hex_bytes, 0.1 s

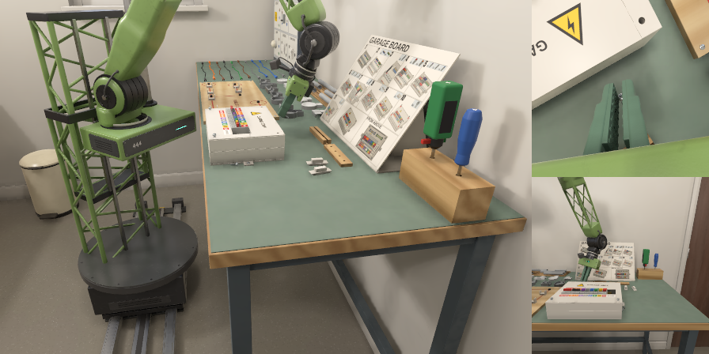R 42 322 1055, -40 89 20, 10 -17 98, 7. Base. Camera 377, 0 45 90, 100 0 0

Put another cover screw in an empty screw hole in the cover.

8898437F57BE96B87AFED800800800
